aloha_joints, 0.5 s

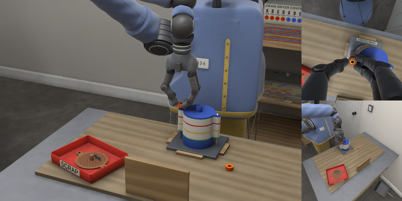R joints 137 32 -109 129 -71 35 101, 544 -87 174, 1 0 -100, 9 100 0, 14, tips 0 -20 176, 15 17 178, -15 16 178. Torso joints 449. Base. Camera 2094 103 874, -90 -17 -41, -18 98 -1
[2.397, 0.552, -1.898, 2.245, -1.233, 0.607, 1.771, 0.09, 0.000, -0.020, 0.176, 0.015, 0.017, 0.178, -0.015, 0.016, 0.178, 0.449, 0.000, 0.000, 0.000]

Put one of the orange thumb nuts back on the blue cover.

[2.368, 0.562, -1.861, 2.246, -1.263, 0.604, 2.719, 0.00, 0.000, -0.010, 0.172, 0.015, 0.009, 0.175, -0.015, 0.008, 0.175, 0.448, 0.000, 0.000, 0.000]
